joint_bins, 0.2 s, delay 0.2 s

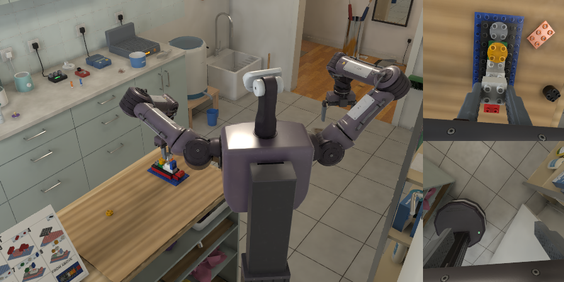R joints -8 137 13 107 -73 44 123, 422 -380 335, 0 0 -100, 0 -100 0, 110. L joints -49 132 26 98 -56 21 0, 487 368 129, 0 0 -100, 75 -66 0, 30. Torso joints 788. Base. Camera -1080 221 1270, 82 -3 -56, -5 -100 -2

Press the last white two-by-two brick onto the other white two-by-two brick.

128 128 128 128 128 128 128 255 123 129 128 127 132 126 129 0 128 128 128 128
